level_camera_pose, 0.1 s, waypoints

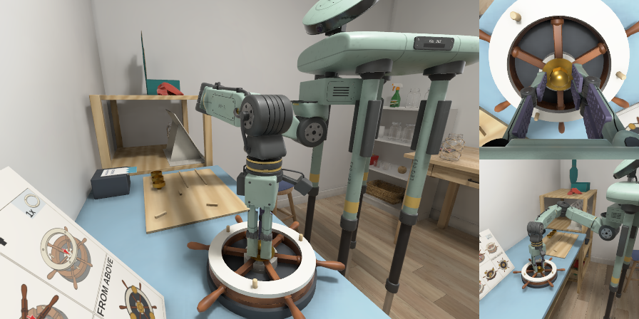R 44 275 375, 0 100 0, -24 0 -97, 37. Base. Camera 1144, 0 28 96, 100 0 0
R511569344500600500476500403037 B500500500

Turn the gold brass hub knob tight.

R511569344499600500546500411038
